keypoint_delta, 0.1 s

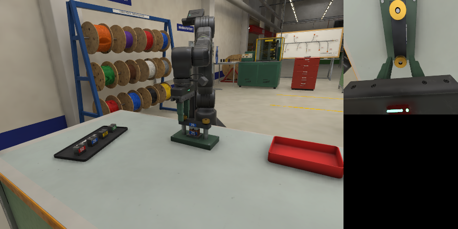R 36 239 719, 0 100 0, -52 0 -86, 38. Base. Camera 1257, -1 30 95, 100 5 0

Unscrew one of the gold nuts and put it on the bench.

R499500501484500466519500533 B500500500
